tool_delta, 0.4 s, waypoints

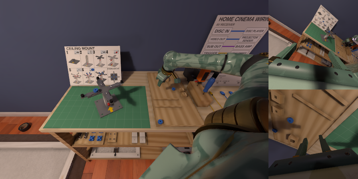R 185 422 528, -1 95 32, -74 21 -64, 39. L -421 216 -150, 1 48 87, 93 -32 17, 110. Base. Head -40 43. Camera 533, 0 68 74, 100 0 0

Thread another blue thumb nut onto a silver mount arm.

R553397549475523472500 L500500500 B500500500
